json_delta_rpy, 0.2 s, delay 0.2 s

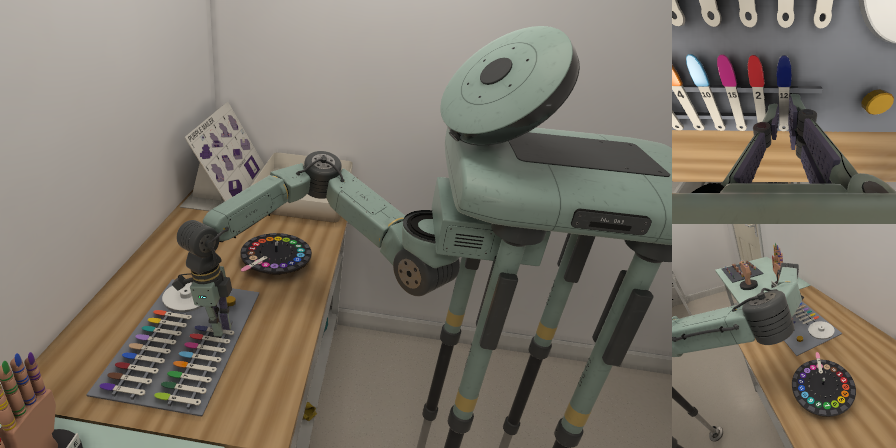R 691 59 30, -14 0 -99, -2 -100 0, 12. Base. Camera 358 928 853, 7 -86 -50, -99 -12 7

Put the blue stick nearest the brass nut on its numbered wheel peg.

{"arm": {"position": {"x": -0.5, "y": -0.9, "z": 11.0}, "grip": 0.07}}
